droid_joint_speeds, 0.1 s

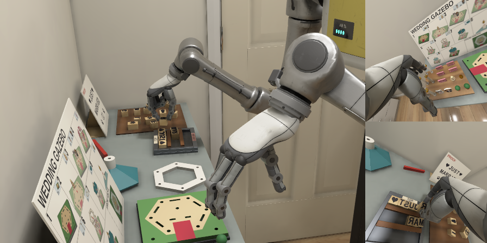R joints 1 3 22 124 -6 -92 11, 436 -477 85, -5 0 -100, 82 -57 -4, 10, tips 16 32 134, 17 67 135, 7 48 68, -11 46 60. L joints 30 44 -39 135 25 -99 62, 551 200 218, 0 0 -100, -100 0 0, 104, tips 9 10 133, 25 -112 135, 6 -113 135, -11 -113 131. Torso joints 812. Base. Camera 866 688 596, -36 -84 -39, -91 41 -5

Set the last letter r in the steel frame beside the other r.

[-0.48, 0.20, -0.44, 0.21, 0.33, 0.35, 0.02, 1.00, 0.000, 0.000, 0.000, 0.000, 0.000, 0.000, 0.000, 0.000, 0.000, 0.000, 0.000, 0.000, -0.01, -0.01, -0.02, -0.04, -0.02, 0.04, -0.01, 0.00, 0.000, 0.000, 0.000, 0.000, 0.000, 0.000, 0.000, 0.000, 0.000, 0.000, 0.000, 0.000, 0.011, 0.000, 0.000, 0.00]
